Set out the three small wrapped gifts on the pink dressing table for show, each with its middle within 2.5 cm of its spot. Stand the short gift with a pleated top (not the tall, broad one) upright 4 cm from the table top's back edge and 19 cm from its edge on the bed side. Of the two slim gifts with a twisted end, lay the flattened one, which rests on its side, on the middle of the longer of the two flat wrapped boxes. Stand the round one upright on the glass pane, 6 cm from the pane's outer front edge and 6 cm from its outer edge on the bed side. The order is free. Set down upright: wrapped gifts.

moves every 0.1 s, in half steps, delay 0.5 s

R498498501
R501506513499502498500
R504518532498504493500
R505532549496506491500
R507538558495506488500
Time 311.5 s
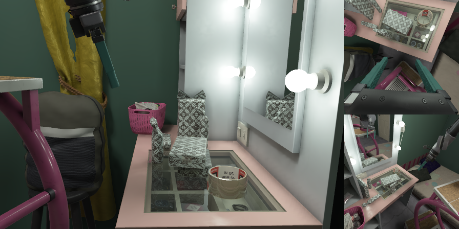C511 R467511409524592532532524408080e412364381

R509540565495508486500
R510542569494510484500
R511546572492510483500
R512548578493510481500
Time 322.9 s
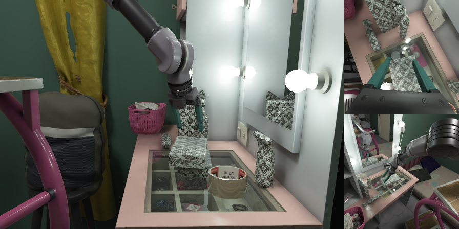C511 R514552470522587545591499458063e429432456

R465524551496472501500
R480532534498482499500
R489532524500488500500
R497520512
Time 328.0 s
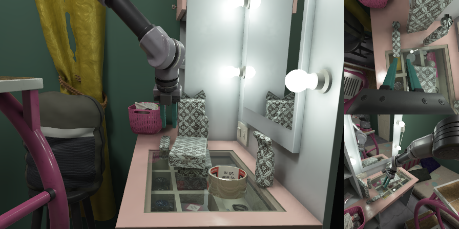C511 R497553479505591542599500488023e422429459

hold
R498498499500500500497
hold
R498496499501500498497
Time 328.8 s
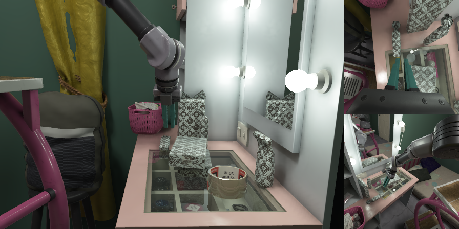C511 R497553479504591542599500488011e423429459

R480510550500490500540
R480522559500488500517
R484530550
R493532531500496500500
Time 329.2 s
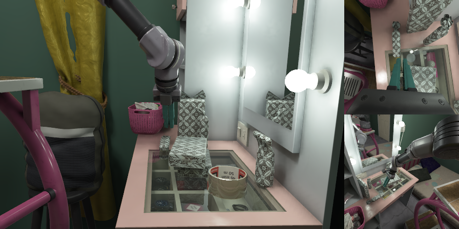C511 R497553479505591542599500488006e422429459

R498522514e500526508
R498508506
hold
hold
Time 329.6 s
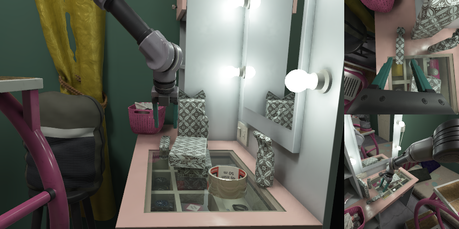C511 R494555488502591542600500495062e420432462

R498518508502500499500
R499540518
R500552523
R500548523
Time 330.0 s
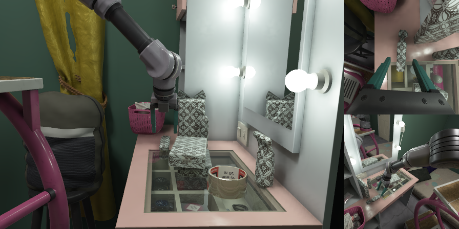C511 R493561493501591542600500497062e420437463

R499536518e500540506
R499522512
R498510506
hold
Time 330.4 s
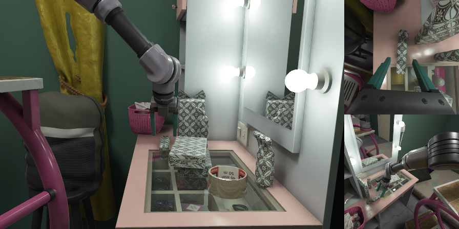C511 R493565495501591542600500497062e421441464

hold
R499496498501498498470
hold
R498498499500500500500
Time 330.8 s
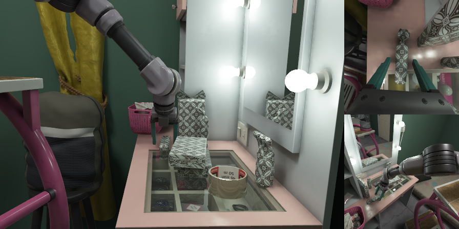C511 R493573499501591542600500497062e422449465

hold
hold
R498496499500500500495
hold
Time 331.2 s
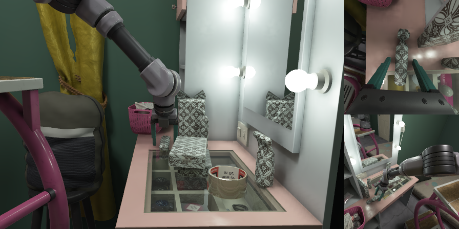C511 R493574499501590543600499498062e422449465

hold
hold
hold
R499480498500500500507
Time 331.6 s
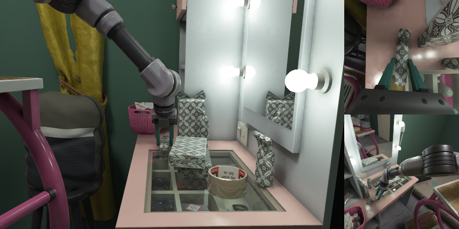C511 R493574499501591542600500498035e422449465

R496460491
R489444472500504500500
R485438450500506500500e485436494
R494438430502510501500e491436487
R506440417502514501500
R524446411500516500500
R534452414500516500500
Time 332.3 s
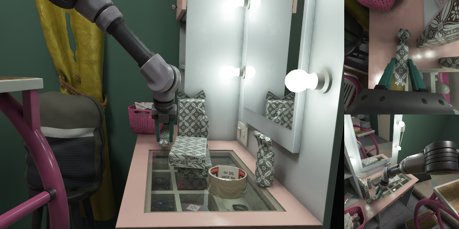C511 R493569498501591542600500497035e421446465

R545458413499516502500
R549462412499516502500e533478470
R550470410498518499500
R547478411498518499500
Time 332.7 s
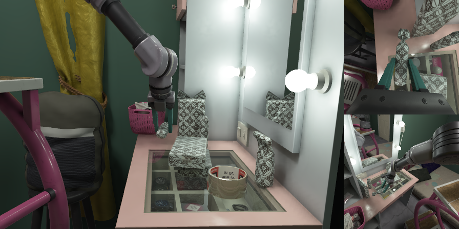C511 R493556483505590543599500489035e420433462

R541492418500516500500
R531506432500514500500
R519520455500512500500
R508526479500508500500
